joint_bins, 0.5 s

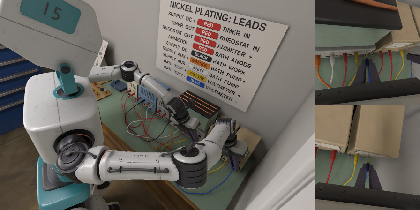R joints 106 36 -121 71 -96 64 -166, 661 -352 67, 36 -25 -90, 33 -87 37, 11. L joints 95 -8 -102 65 -106 62 -75, 586 -149 66, 47 -19 -86, 32 -87 37, 11. Torso joints 338. Base. Camera 86 -593 778, 39 67 -63, 89 -45 7

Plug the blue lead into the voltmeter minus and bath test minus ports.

122 119 131 111 132 128 121 1 126 127 129 116 132 126 116 0 128 128 128 128
